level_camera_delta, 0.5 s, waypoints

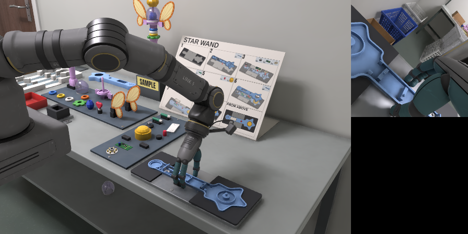R 35 513 714, 2 100 -2, -62 0 -78, 45, tips 12 9 105, 18 67 106, 4 66 105. Base. Camera 527, 0 43 90, 100 0 0

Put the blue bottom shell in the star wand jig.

R496476502500498500503t500502500i500501500m499504500 B500500500
